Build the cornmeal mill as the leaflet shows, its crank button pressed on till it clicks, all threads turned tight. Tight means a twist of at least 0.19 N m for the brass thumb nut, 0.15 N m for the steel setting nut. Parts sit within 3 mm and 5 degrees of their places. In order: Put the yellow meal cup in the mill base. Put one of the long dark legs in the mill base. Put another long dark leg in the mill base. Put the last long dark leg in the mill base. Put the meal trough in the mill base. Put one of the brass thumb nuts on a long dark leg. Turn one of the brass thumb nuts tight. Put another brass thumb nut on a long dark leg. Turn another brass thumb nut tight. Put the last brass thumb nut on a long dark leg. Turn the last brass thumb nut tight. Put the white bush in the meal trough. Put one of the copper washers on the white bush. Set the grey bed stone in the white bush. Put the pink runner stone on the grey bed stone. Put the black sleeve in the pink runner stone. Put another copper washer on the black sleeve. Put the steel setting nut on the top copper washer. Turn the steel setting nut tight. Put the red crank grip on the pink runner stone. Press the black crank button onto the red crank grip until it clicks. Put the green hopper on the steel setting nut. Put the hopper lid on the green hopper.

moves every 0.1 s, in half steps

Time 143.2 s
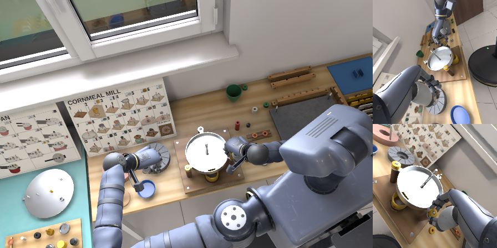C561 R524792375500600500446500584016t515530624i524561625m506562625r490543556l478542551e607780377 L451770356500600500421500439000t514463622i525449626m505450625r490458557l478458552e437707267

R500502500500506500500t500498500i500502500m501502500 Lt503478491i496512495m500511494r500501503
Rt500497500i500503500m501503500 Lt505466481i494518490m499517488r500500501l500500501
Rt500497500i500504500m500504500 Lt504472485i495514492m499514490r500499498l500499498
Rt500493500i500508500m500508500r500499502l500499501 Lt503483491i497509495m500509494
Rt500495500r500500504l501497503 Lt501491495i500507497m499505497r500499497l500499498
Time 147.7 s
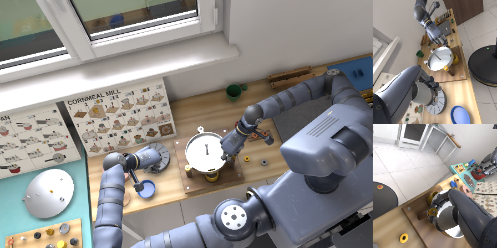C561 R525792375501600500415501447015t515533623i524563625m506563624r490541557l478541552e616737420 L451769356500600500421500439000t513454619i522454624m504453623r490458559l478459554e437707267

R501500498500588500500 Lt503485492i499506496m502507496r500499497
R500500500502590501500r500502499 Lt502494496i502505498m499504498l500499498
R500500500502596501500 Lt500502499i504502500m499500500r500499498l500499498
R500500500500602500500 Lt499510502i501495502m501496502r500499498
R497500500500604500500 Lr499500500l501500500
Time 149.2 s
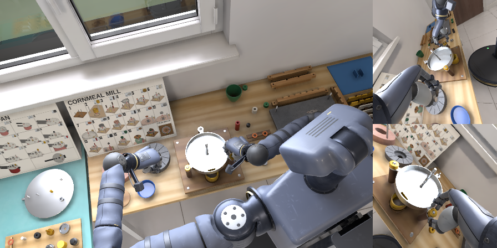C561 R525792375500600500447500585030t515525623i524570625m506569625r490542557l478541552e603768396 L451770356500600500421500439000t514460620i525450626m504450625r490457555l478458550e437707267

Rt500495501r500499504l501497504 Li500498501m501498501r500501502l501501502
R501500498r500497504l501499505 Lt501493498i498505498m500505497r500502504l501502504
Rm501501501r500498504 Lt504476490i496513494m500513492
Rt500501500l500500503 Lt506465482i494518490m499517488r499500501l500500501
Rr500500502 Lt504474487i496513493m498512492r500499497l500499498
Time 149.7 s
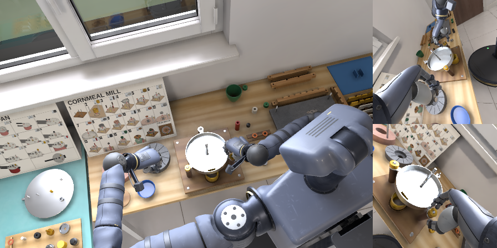C561 R525792375500600500447500585035t515522624i524571626m506572625r490539564l479539558e603768396 L451770356500600500421500439000t516455619i523453624m507453623r490458559l478459553e437707267

Rr500500502l500500501 Lt502483492i497508496m498509495r500499497
R500500500500482500500 Lt501492496i500506498m497504498l500499498
R500500500500456500500r500501501 Lt499500499i502503499m497500500r500499498l500499498
R502500501500432500500e551458552 Lt498509502i500497501m499496502r500499498
R503500502500412500500 Lt499509502i501497501r499499500l501500500
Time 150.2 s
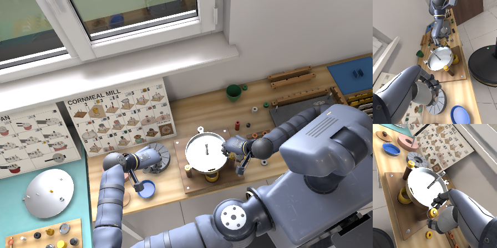C561 R525792375501600501419500558034t515522624i524571626m507572626r490540566l478539559e609763402 L451770356500600500421500439000t515459620i524450625m505451625r490457555l478458550e437707267

R503500502499402502500 Li501498501r500501502l501501502
R502498501497400500500 Lt501493498i499505499m500504498r500502504l501502504
R500498500497402500500e530418554 Lt503476490i496513494m499513493
R500498500499404502500 Lt505466481i494519490m498518488r500500501l500500501
R500498503499408502500e488414543 Lt504474486i495513493m497513491r500499498l500499498
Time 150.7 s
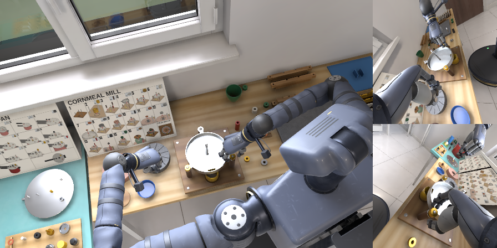C561 R525792375501600501404501471034t515522624i524572626m507572626r490540566l478539559e620743417 L451770356500600500421500439000t515456619i523453624m508452624r490458558l478459553e437707267

R499498504497414500500 Lt502483491i497508496m496510494
R498498503497416500500 Lt502490495i501506497m497505497r500499498l500499498
R497500500497414500500 Lt501499499i502502500m496501500r499499498l500499498
R497500500499414502500 Lt499508502i500496502m497497502r499499498
R497498500500410500500 Lt499509502i500496502m500496502
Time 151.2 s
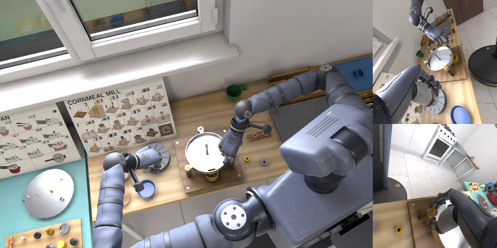C561 R525792375500600501455500411034t515522624i524572626m507572626r490540566l478539559e609732422 L451770356500600500421500439000t515460620i525450626m504451625r490457555l478458550e437707267

R498498499500402500500 Lt500507502m501497501r500501502l501501502
R498500499498400499500 Lt502490497i498506498m500505497r500501504l501501504
R498500499500400500500 Lt504473488i495513493m499514491r500501503l501501503
R500500500501400498500e408484473 Lt505466481i494517490m499518488r500500501l500500501
R500500500501400498500 Lt503477488i495512494m498511493r500499497l500499498
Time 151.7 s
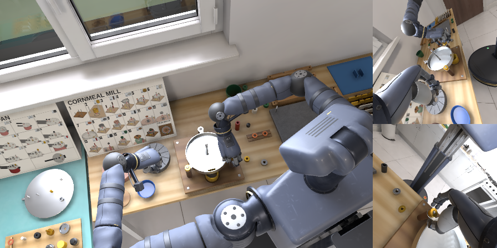C561 R525792375500600499546500411034t515522624i524572626m507572626r490540566l478539559e586731416 L451769356500600500421500439000t516455619i523453624m507453623r490458558l478459553e437707267

R500500500503400500500 Lt501485492i497507496m497507496
R500502500503402500500t500503501i500495500m500496500 Lt501493497i501505498m497503499l500499498
R500500500503416500500t500511501i500493500m500488500 Lt500502500i503502500m499499501r500499498l500499498
R500500500503434500500t500510500i500493500 Lt499511503i501497502m502495503r500499498
R500500500501462498500i500493499m500494499 Lr500500501l501501501
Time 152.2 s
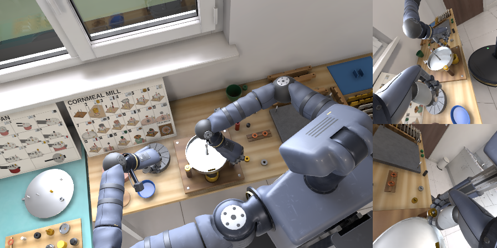C561 R524792375500600499594500467019t516530625i524565626m507563626r490540566l478539559e570728409 L451770356500600500421500439000t515460620i525450626m505451625r490456554l478457550e437707267

R502500501501490498500t500506498i500497499 Lt499507502r500501503l501502503
R500500503502504501500t500516494i499493497m499493496r500500498l501500498 Lt501489497i498505498m500506497r500502504l501502504
R500500503502508501500t501521493i498492497m499491496r500500497 Lt504472488i496513494m499514492
R502500501500526500500t502523492i498490497m499489495r500500497l501500497 Lt505466481i495516490m498517488r499500500l501500500
R502500501500552500500t503527489i498488496m500487494r500500497 Lt504475487i496510494m498512492r500499497l500499498
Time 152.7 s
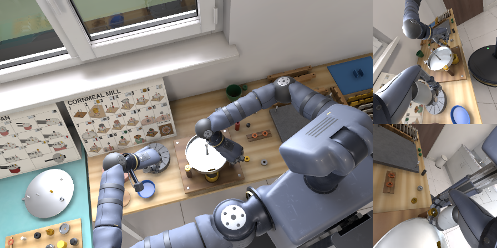C561 R524792375500600500589500455016t515532624i523563625m506563625r490540563l479539556e571729409 L450770356500600500421500439000t515456620i523454624m507453624r490458558l479459553e437707267

R502500501500576500500r500500497l500500498e547514524 Lt502484492i497505497m497507495
R502500501500594500500t503526490r500500497l500500498 Lt502493496i502505498m497504498l500499498
R502500501500602500500t504529488i498486495m499485493r500500497l500501498 Lt501501499i505502500m499500500r500499498l500499498
R502500501499604502500t504531486i498485494m499484492r500501497l500501498e590518533 Lt500510503i502496502m502495503r500499498
R502500501499606502500t504533485i497484494m499483492l500501498 Lr499500500l501500500
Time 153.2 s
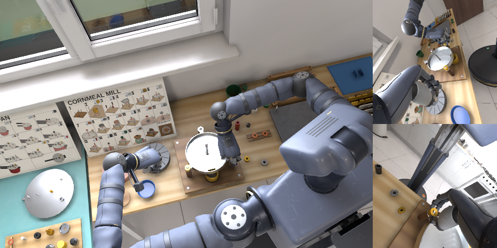C561 R525792375500600500520500402015t515532624i525563625m506563625r490541558l479540553e588733416 L451770356500600500421500439000t514460620i525449626m504450625r490457555l478458550e437707267

R503500500500606500500t504531486r500501498l500501498 Li500498501m501497501r500501503l501501502
R503500500502604501500i497485495m499484493e595504519 Lt501489496i498507497m500506496r500502504l501502504
R502500501500604503500t504530487r499501499l500501499 Lt504473488i495515493m499514491r500501503
R502500501499602502500t504529488i498486495m500485493 Lt506466481i494517490m499517488r500500501l500500501
R501500498499596502500t504527488r499501499e569532491 Lt504475487i496509494m498512492r500499497l500499498
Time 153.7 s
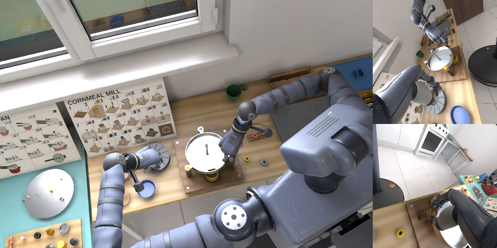C561 R525792375501600500430501428015t515533624i525563625m506563625r490542556l478542551e612735421 L451769356500600500421500439000t515456620i523455624m507452623r490458559l478459553e437707267

R500500497502594501500t504526489i497487495m500486493r500502499e561582463 Lt503484492i497505497m496508496r500499497
R501500498502598501500t504526490m499486494e549598447 Lt502493496i501504498m497504498l500499498
R501500498502602501500i497488496 Lt502502500i505502500m500500501r500499498l500499498
R500500500502604501500t504528489i498487496 Lt500511503i502497502m502496503r500499498l500499498
R500500500502606501500 Lm502496502r500499500l501500500
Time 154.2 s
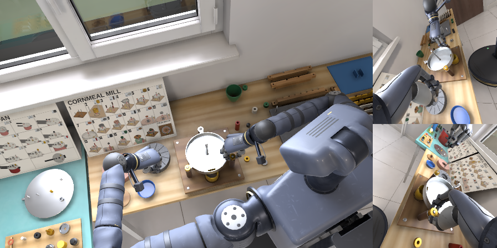C561 R525792375500600500401500514016t515532624i524563625m507563625r490543556l478542551e621756408 L451769356500600500421500439000t514460620i525450626m504450625r490457555l478458550e437707267

R500500500502606501500 Lr500501503l501501503
R498500499501594498500 Lt502486495i498507497m500507495r500502504l501502504
R498500499501578498500t503525490i497487496m499487494 Lt505470486i495514493m499515490r500501503
R500498500503550500500t501512496i499494498m499494497 Lt505467481i495515491m499517488r499500500l500499500
R500498500503522500500t501500500i500501500m501500500 Lt504478488i497509494m499511493r500499497l500499498
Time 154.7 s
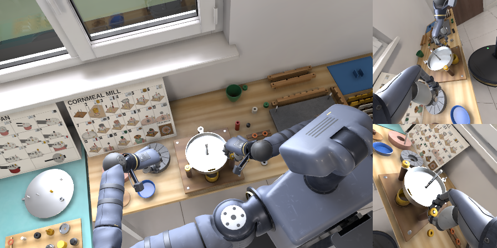C561 R525792375500600500432500574017t515531624i524563625m506563625r490543556l478542551e610771393 L451770356500600500421500439000t514456619i522454624m506453623r490458558l478459553e437707267

Rt500499500i500502500m501502500 Lt502486493i499506497m498507497
Rt500498500i500503500m500503500 Lt501495497i500501500m498503499l500499498
R500500500t500497500i500504500m500504500 Lt500504501i500496502m499499501r500499498l500499498
Rt500492500i500507500m500507500r500498502l500499502 Lt499510503i500495502m501495503
Ri500505500m500505500r500499504l501498503 Lm501496502r499500501l501500501
